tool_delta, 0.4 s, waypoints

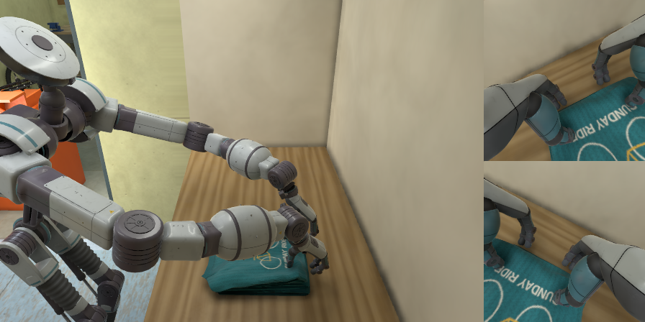R 193 923 936, -24 95 18, 97 24 5, 63, tips 21 17 153, 30 100 154, 6 100 155. L 193 925 1082, -25 95 -17, -97 -25 6, 60, tips 21 -18 153, 30 -99 155, 6 -99 155. Base. Camera 994, -1 48 88, 100 1 0

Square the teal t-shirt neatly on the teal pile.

R500500498500500500502t500499500i500500500m500500500 L501500498501500500504t501503500i500498500m500499500 B500500500
